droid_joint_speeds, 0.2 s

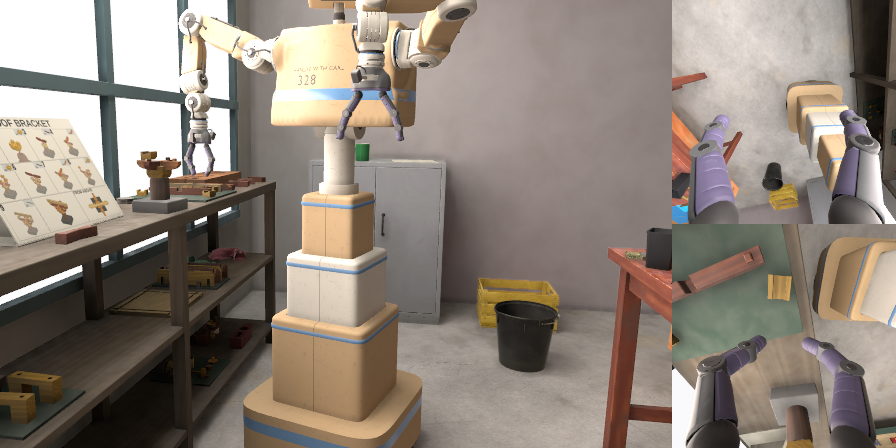R joints 8 119 -83 133 -14 -12 7, 60 -512 924, 1 1 -100, 0 100 1, 42, tips 0 -29 146, 0 29 147. L joints 110 34 -105 96 -84 15 -119, 410 273 1066, 0 0 -100, 0 -100 0, 126, tips 0 75 146, 0 -74 147. Torso joints 593. Base. Camera 1616 779 1078, -89 -43 -17, -44 90 1

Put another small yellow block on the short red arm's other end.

[0.04, -0.26, -0.97, -0.28, 0.85, -0.08, -0.52, 0.67, 0.000, 0.000, 0.000, 0.000, 0.000, 0.000, 0.00, 0.00, 0.00, -0.01, 0.00, 0.00, -0.01, 0.00, 0.000, 0.000, 0.000, 0.000, 0.000, 0.000, 0.000, 0.000, 0.000, 0.00]
